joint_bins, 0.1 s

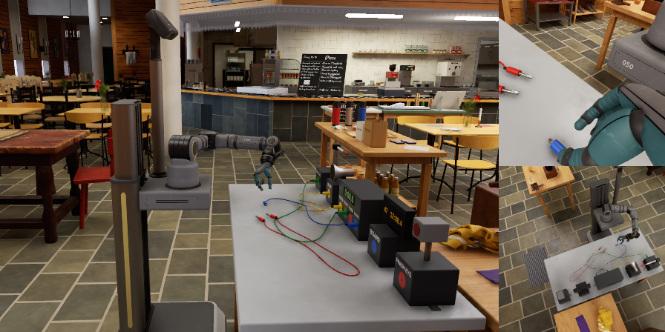R joints -76 93 -90 100 50 95 144, 409 13 73, 26 -46 -85, -92 -37 -8, 15, tips 12 20 105, 13 59 105, 5 36 63. Torso joints 525. Base. Camera 216 -1753 588, 7 97 -23, 100 -6 2

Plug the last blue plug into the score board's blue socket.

128 127 129 126 127 129 129 47 128 128 128 128 128 128 128 128 128 128 128 128 128
